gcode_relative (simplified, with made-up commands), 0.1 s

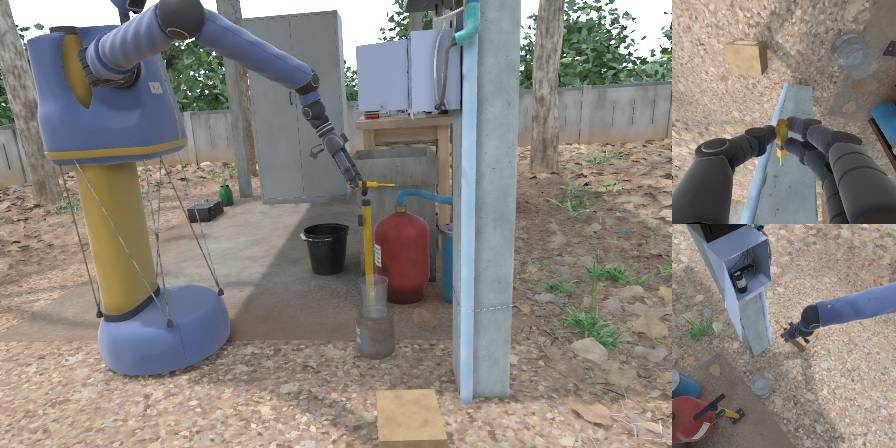R 918 -311 777, 47 -11 -88, -3 99 -14, 8, tips 0 -20 177, 15 10 178, -15 10 177. Camera 1035 -1832 1055, -12 96 -27, 99 11 -7

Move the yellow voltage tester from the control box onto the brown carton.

G91 G1 X0.1 Y-0.4 Z-1.8 A0.0 B0.0 C0.0 S0.3
